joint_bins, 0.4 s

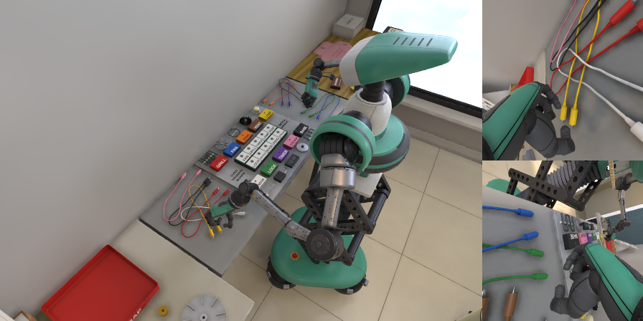R joints 34 80 -53 88 -52 74 35, 381 -368 878, 36 27 -89, -60 80 0, 17, tips 17 25 106, 17 69 107, 6 43 74, -10 40 66, -22 39 59. L joints -33 48 15 124 4 -74 38, 321 485 848, -18 40 -90, -91 -41 0, 19, tips 16 -23 107, 17 -71 108, 6 -43 74, -10 -40 66, -22 -39 60. Torso joints 317. Base. Camera -98 951 1942, 37 -55 -75, -83 -56 0

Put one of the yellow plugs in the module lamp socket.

129 115 126 115 117 135 118 45 128 128 128 128 128 128 128 128 128 128 128 128 128 128 128 128 128 128 128 128 128 128 52 128 128 128 128 128 128 128 128 128 128 128 128 128 128 128 128 128 128 128
